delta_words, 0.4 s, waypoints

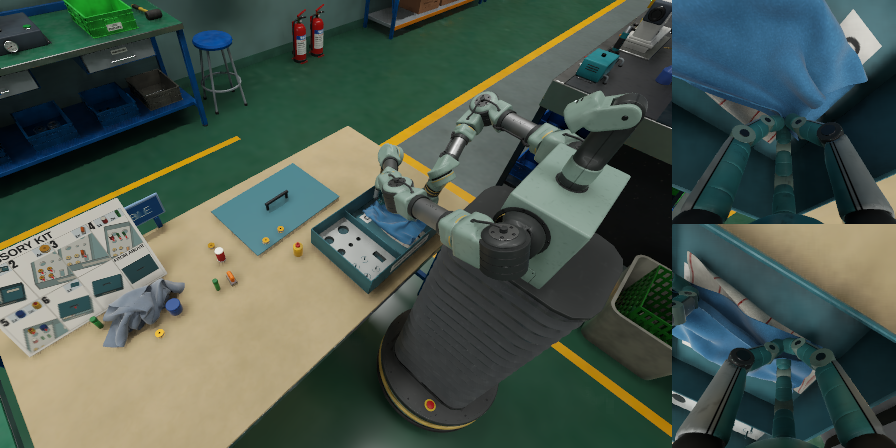R 367 1007 895, -15 99 6, 66 15 -74, 0, tips 0 -7 148, 6 2 149, -8 4 149. L 256 1030 993, 6 100 -1, -92 5 -39, 0, tips 0 10 148, 6 -5 148, -5 -3 148. Base. Camera 1062, 4 77 64, 100 -5 0

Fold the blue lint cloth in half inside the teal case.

R right 6 down 3 away 5 tipaway 1 cw 8 tipright 2 open 9t500515492i481490488m520489487 L right 5 down 2 away 5 tipaway 3 ccw 1 tipright 1 open 5t500484492i483511488m517510488
